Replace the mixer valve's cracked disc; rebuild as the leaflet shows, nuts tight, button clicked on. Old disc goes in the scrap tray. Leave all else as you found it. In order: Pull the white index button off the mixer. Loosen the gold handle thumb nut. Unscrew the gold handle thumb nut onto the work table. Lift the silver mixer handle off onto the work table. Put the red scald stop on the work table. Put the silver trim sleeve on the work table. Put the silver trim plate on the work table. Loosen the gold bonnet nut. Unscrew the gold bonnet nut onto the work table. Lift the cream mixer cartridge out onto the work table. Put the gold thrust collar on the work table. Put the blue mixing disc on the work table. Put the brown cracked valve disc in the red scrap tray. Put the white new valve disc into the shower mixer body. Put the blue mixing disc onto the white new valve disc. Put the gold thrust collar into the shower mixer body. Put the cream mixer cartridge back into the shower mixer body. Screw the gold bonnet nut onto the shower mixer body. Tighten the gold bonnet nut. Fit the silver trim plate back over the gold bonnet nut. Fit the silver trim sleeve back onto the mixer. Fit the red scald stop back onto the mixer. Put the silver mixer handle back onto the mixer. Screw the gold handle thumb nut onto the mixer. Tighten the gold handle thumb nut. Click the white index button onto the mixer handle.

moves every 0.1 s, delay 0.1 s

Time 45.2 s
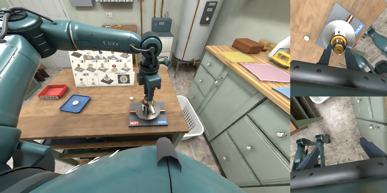C546 R622559280499600500598501482110e633523208 L506582328500600500526500403035e432520317 E510546

L500500500500555500500
L500500500499556500500
L500501500499556500500
L500500500500555499500
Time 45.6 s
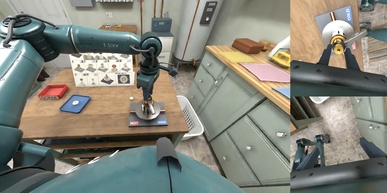C546 R622559280499600500598501482110e633523208 L506582328500600500446500416035e432523318 E510546

L500500500500555499500e500505501
L500500500499556500500
L500500500499556500500
L500500500500555500500
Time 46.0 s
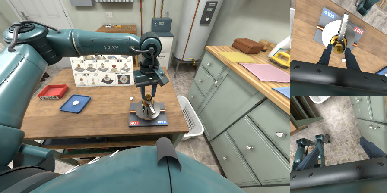C546 R622559280499600500598501482110e633523208 L506582328500600500401500484035e431526319 E510546

L500500500500555500500e501504501
L500501500499556500500
L500500500499556499500
L500500500500552499500
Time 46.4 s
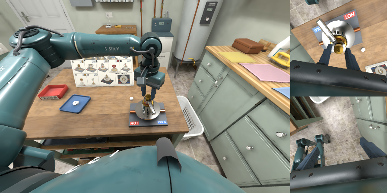C546 R622559280499600500598501482110e633523208 L506583328500600500422500562035e431528319 E510546

L500500500500532500500
L500500500500511500500
L500500500500502500500
L500500500500500500464
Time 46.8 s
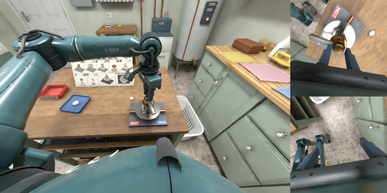C546 R622559280499600500598501482110e633523208 L506583328500600500461500592035e431530319 E510546

hold
hold
hold
hold
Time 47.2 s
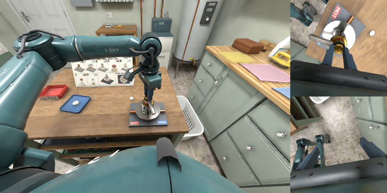C546 R622559280499600500598501482110e633523208 L506583328500600500461500592025e431530319 E510546

L500502500
L500503500500496500500e500496499
L500504500500478500500e499495499
L500504500500458501500
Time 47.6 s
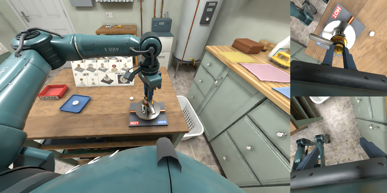C546 R622559280499600500598501482110e633523208 L506582328500600500455500589024e431529319 E510546

L500504500500449501500
L500504500501447501500
L499504500501446500500
L499504500500446500500
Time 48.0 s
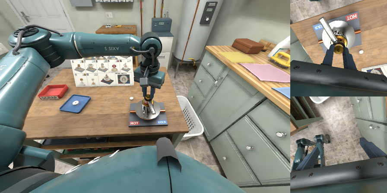C546 R622559280499600500598501482110e633523208 L506583328500600500406500535024e431527319 E510546

L499504500500446501500
L500504500500447501500e502493499
L500504500500447501500e502493499
L499504500500446501500e502494499
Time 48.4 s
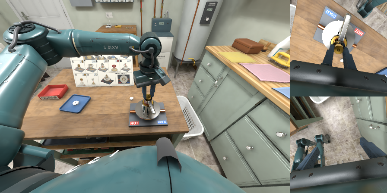C546 R622559280499600500598501482110e633523208 L506582328501600500409501458024e431525319 E510546

L499504500500446501500e501495499
L499504500500446501500e501495499
L500504500500446501500e502494499
L500504500500447501500e502494499
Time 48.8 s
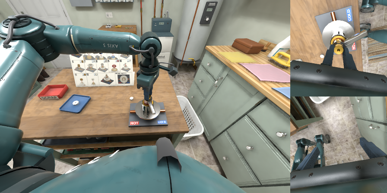C546 R622559280499600500598501482110e633523208 L506582328500600501457501410024e431522318 E510546

L500504500500447501500e501494499
L500504500500446500500e502495499
L500504500500446500500e501493498
L500504500500447500500
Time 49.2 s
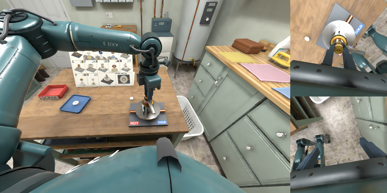C546 R622559280499600500598501482110e633523208 L506583328500600501544500410024e432519318 E510546

L500504500500447501500
L500504500500446501500
L500504500500446500500
L499504500500446500500
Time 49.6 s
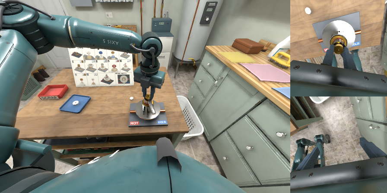C546 R622559280499600500598501482110e633523208 L506582328500600501595500468024e433516317 E510546

L499504500500446500500e503490497
L500504500499450501500e504489497
L500504500499469501500
L499504500500488500500
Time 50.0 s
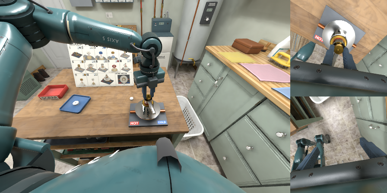C546 R622559280499600500598501482110e633523208 L506583328500600500592500540024e434512315 E510546

hold
hold
L499499500
L499496500
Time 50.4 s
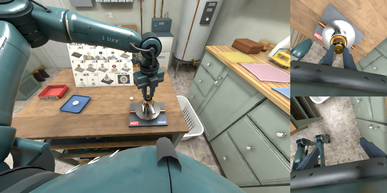C546 R622560280499600500598501482110e633523208 L506583328500600500590499544024e433511315 E510546

L500495500
hold
hold
hold
L500491500
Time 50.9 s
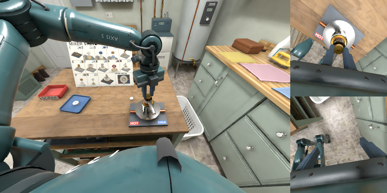C546 R622559280499600500598501482110e633523208 L506581328500600500590500544024e433511315 E510546

L500482501500501500500
L497480502500508500500
L494484502500515500500
L488493504499518500500
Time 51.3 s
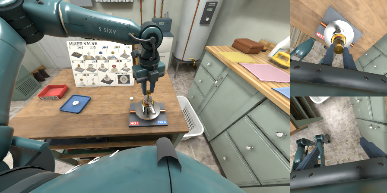C546 R622559280499600500598501482110e633523208 L505575328500600500592500539024e432509314 E510546

L485501506499519500500
L483506506500519500500
L484509506500519500500
L484511506500519500500
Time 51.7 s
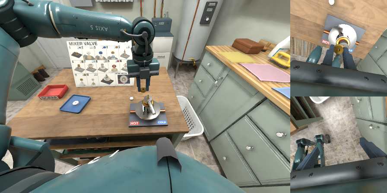C546 R622559280499600500598501482110e633523208 L499575330500600500599500512024e427511313 E510546

L485512506500519500500
L485513505500519500500
L486513505500519500500
L486513506500518500500
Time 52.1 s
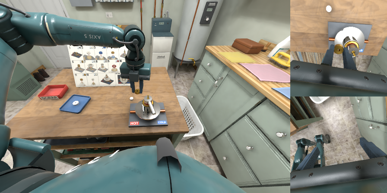C546 R622559280499600500598501482110e633523208 L493580333500600500599500483024e421516313 E510546

L487514505500518500500
L487514505500519500500
L487514505500519500500
L487514505500519500500e490506497
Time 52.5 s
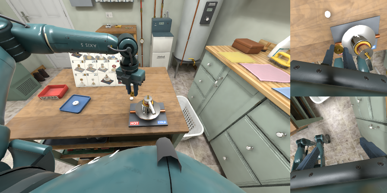C546 R622559280499600500598501482110e633523208 L487586335500600500590500456024e416521313 E510546

L488515504500519500500
L488515505500519500500
L488515505500519500500
L488515504500518499500
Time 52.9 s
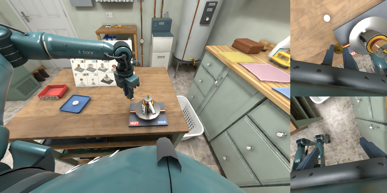C546 R622559280499600500598501482110e633523208 L481592337500600500574500432024e412524312 E510546

L489516504500518499500
L490516504500519500500
L490517504500519500500
L490517504500519500500
